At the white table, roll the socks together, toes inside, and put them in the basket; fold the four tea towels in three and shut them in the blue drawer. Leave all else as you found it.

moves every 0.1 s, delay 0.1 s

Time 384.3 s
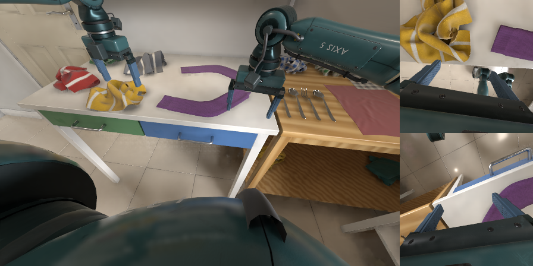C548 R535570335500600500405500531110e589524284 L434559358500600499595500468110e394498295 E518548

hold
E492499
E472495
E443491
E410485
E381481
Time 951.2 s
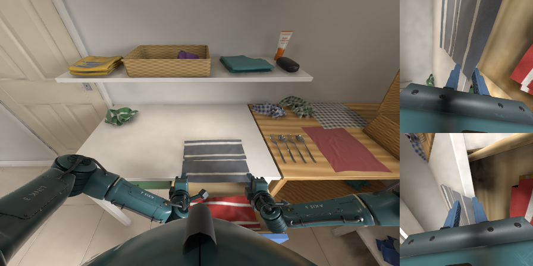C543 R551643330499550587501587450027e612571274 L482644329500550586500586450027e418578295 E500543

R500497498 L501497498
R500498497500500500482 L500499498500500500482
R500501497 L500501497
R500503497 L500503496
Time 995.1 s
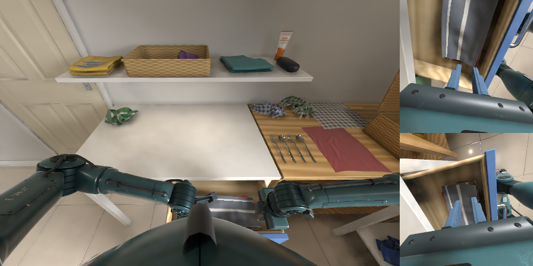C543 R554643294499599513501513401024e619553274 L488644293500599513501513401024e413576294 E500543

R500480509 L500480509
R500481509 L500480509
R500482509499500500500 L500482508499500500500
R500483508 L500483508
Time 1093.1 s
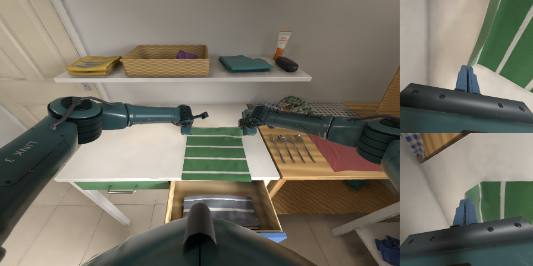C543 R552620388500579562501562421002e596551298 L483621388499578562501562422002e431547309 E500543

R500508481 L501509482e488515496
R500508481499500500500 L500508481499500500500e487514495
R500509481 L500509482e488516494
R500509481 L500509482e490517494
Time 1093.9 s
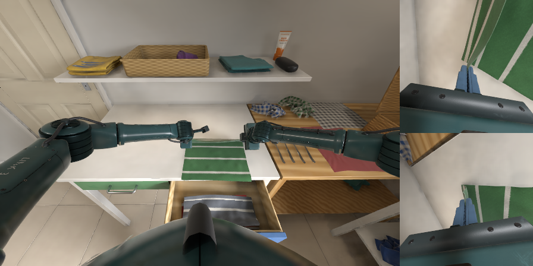C543 R552627373500580560501560420002e603554292 L484628373499579561501561421002e422559305 E500543

R500515487 L500516487e496521492
R500516486 L500516487e496521491
R500516489 L500516489e498519492
R500516491 L500516491e500516493
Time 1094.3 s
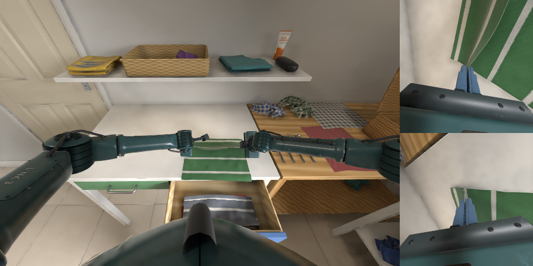C543 R552634367500580560501560420002e604558290 L484635368499580561502561420002e420567302 E500543

R500512494 L500513493e501512495
R500508496 L500508496e501507497
L500504499e501504498
hold
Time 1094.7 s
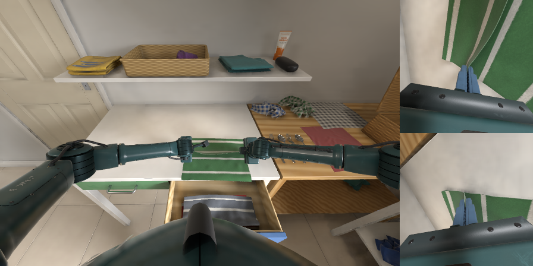C543 R552639364500580560501560420002e604560289 L484640365499579561502561421002e420572299 E500543

hold
hold
R500501500
R500503500 L500502499
R500504500 L500504499499500501500
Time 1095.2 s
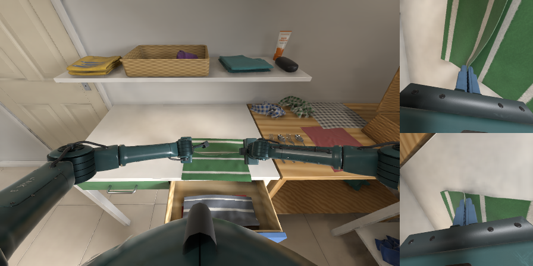C543 R552640364500580560501560420002e604561289 L484641365499580561502561420002e420572299 E500543

R500504499 L500504499
R500504499 L500503500
R500505499 L500504500500501500500
R500504500499500500500 L500503500
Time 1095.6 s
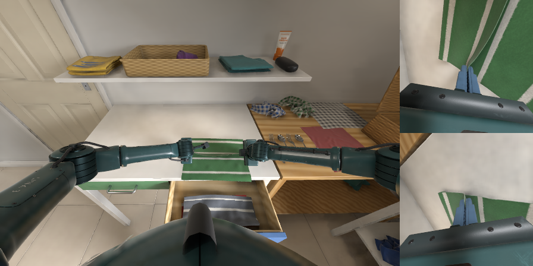C543 R552642364500580560501560420002e604562289 L484642365499580560501560420002e421573299 E500543

hold
hold
hold
R501502499 L500503498
R501503499501500501500 L500504497
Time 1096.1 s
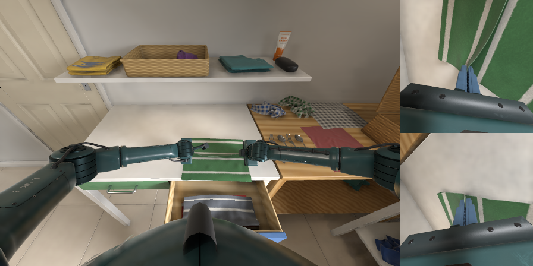C543 R552642364500580560501560420002e603562289 L484643365499580560500560420002e421573299 E500543

R501503498 L500503496
R501503497 L500503495
R501503497 L500503495
R501503496 L500503495
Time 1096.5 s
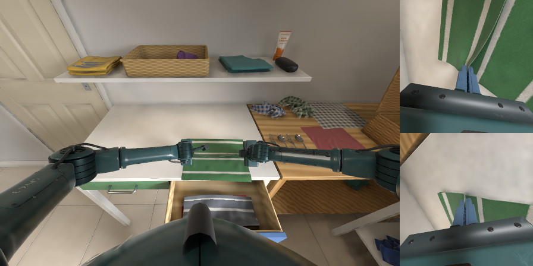C543 R552642364499579561500561421002e604562288 L484643363499580561501561420002e420574299 E500543

R500503496 L500503495
R500503497 L499503495
R500503497 L499503494
R500503496 L499503495
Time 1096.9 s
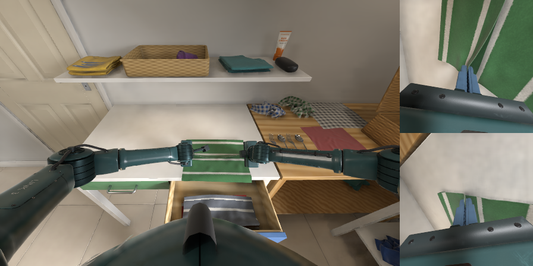C543 R552642363499579561500561421002e605562288 L484643362499580561501561420002e420574298 E500543

L500503497
L500503498
hold
hold
hold
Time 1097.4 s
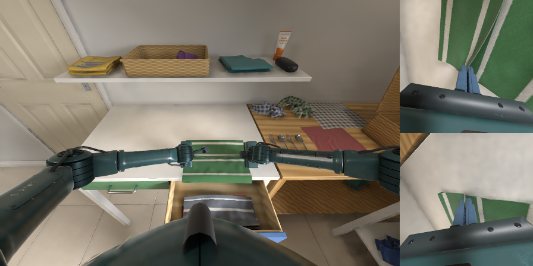C543 R552642362499579561500561421002e605562288 L484643361499579561501561421002e419575297 E500543

R501501499499500500510 L500501499499499500510e500505497
R500500498499500499509 L500500499498499500509
R500499498 L499498499498500500500
R500499498499500500505 L499498499498500500505
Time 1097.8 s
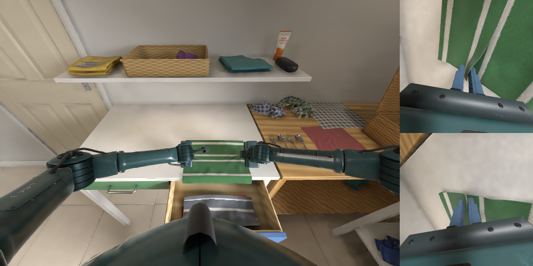C543 R552642362500580561501561420010e605562288 L484643360499580560501560420011e419576297 E500543

R501498499499500500500 L500496500
R501498499 L501496500499500500500
R500498500
hold
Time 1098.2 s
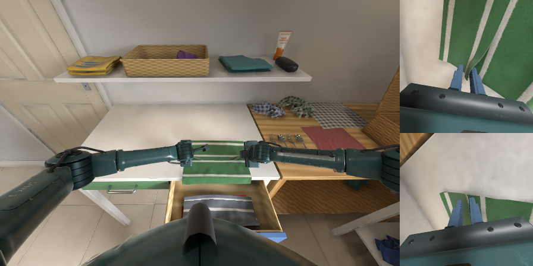C543 R552641361500580560501560420016e605561287 L484641360499581558501558419016e418576297 E500543

L499500500
hold
hold
hold
hold
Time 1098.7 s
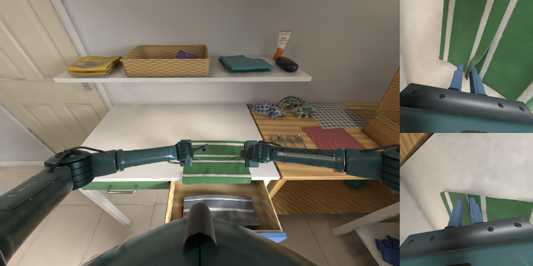C543 R552641361500580560501560420016e605561288 L484641360499581558501558419016e418575297 E500543

hold
R500498497 L500499497
R500497493502499500500 L500497493499500500500
R500494487504499500500 L501493487
R500493481506500500503 L501490483498500500500
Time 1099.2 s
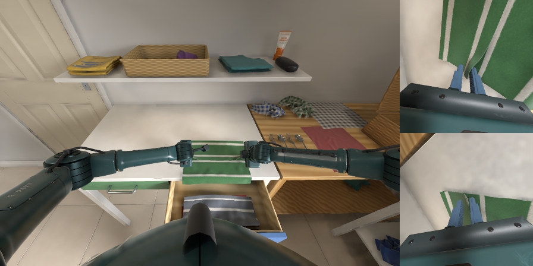C543 R552640360499579561501561421016e606561287 L484641358499582558501558418016e418575297 E500543

R501491479507500500500e513500486 L500488482497500500500
R500492477508500500505e512502486 L499486483497501500505
R500493477510500500500e511506484 L497483484496500500500
R500495476510500500503e510508483 L497482485495500500504
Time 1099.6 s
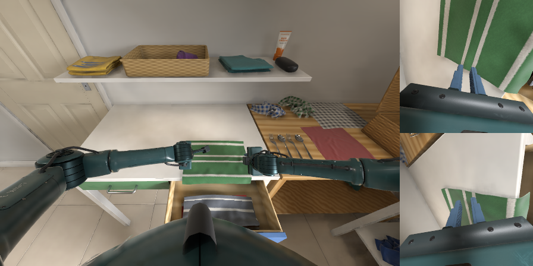C543 R552636351499573568502568427021e611562281 L483636351499584555501555416020e414574296 E500543

R501494477511500500500e509508483 L497481485495500500500
R500494477510500501506e508507484 L496482486495500500505
R500496476508500501500e507507485 L496483489495500500500
R500497475506500500505e506505487 L495485492496500500505
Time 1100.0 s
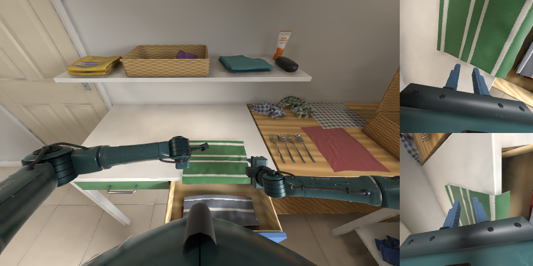C543 R553634341499562578501578438030e616565274 L482628345500587549501549413029e410570296 E500543

R500499474506500500500e505506488 L495486492496500500500
R500499475505500500506 L495486493496500500505
R500499475505500500500 L495486493496500500500
R499500476505500500505 L495486493497500500505
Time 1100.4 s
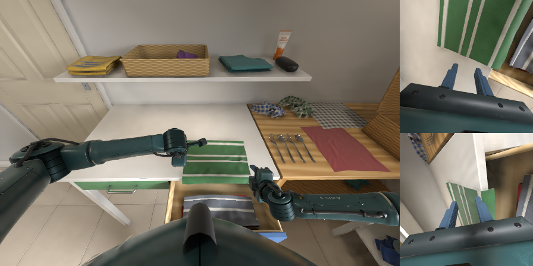C543 R553633331499555583501583445041e618567269 L480621342500590544501544410039e408567297 E500543

R500504476504500500500 L494486493497500500500
R500509478502500500504 L493487493497500500506
R500513479 L494487493497500500500
R500516481 L494488493497500500500e494490500
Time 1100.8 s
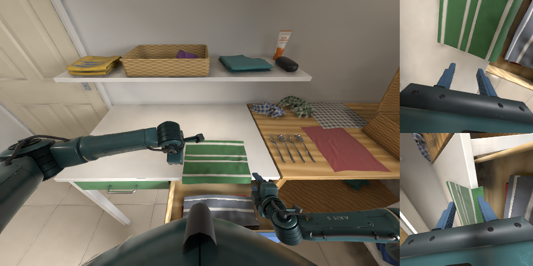C543 R553634321499551586500586449050e619570264 L477615339500592540501540408050e405564296 E500543

R501519489 L496492496
R500521498
R499518502 L500500500
R500511501
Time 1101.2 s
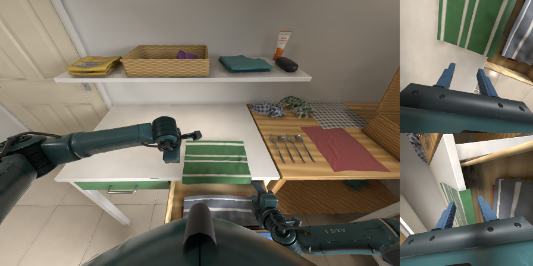C543 R553642316499551586500586449050e617574263 L476612337500593538501538407050e403562296 E500543

R500505500
hold
R500500501
hold
